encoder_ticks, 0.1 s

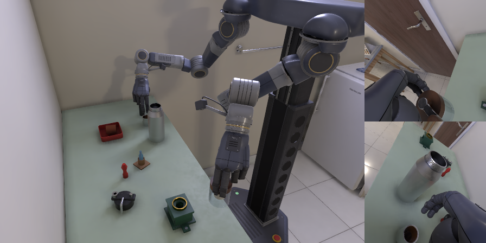R joints 69 41 -55 76 70 -93 -76, 453 -348 953, 0 0 -100, 40 92 0, 56, tips 15 11 124, 24 82 125, 6 83 125, -10 41 66, -21 40 59. L joints -39 52 66 109 -53 -83 -5, 484 331 1083, 0 0 -100, -69 -72 0, 48, tips 16 -15 124, 24 -79 125, 6 -77 126, -10 -43 56, -22 -42 51. Torso joints 701. Base. Camera 796 709 1575, -38 -75 -54, -89 45 1
2829,2519,1425,2914,2842,985,1180,56,15,11,124,24,82,125,6,83,125,-10,41,66,-21,40,59,1604,2641,2799,3286,1449,1102,1990,48,16,-15,124,24,-79,125,6,-77,126,-10,-43,56,-22,-42,51,701,0,0,2048

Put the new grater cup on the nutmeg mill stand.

2826,2505,1421,2886,2830,1007,1151,56,15,12,124,24,83,125,6,83,125,-10,41,65,-21,40,59,1605,2642,2799,3286,1449,1101,1989,33,18,-45,117,22,-63,122,6,-64,122,-10,-43,56,-22,-42,51,701,0,0,2048
